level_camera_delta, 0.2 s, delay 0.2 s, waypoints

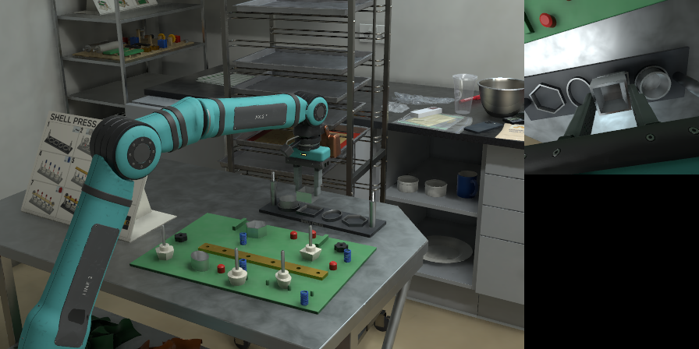R 101 713 1805, 0 100 0, -86 0 51, 45. Camera 799, -1 35 94, 100 3 0

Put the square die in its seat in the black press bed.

R505511516500503500490
